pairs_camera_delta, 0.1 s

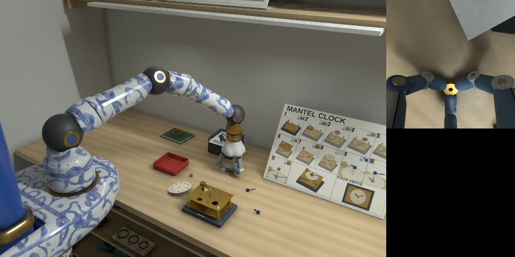R 157 175 1357, 1 90 43, 100 2 -6, 13, tips 0 -15 132, 13 7 131, -13 7 131. Base. Camera 766, 0 -89 -45

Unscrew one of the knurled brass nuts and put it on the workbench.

position x=+0 y=+1 z=+1 grip=+2 thumb thumb_x=+0 thumb_y=-2 thumb_z=+0 index index_x=+1 index_y=+1 index_z=+0 middle middle_x=-1 middle_y=+1 middle_z=+0
